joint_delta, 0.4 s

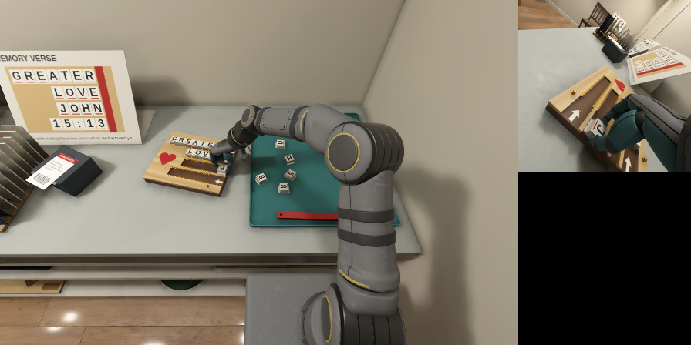R joints 5 43 35 88 16 38 -68, 489 272 40, -7 2 -100, 23 97 0, 12, tips 13 22 105, 13 55 106, 6 38 53. Torso joints 450. Base. Head 0 53. Camera 14 159 634, 61 0 -79, 0 -100 0

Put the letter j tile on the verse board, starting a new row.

R462496489505484451515488t501513497i502488497m500500500 B500500500
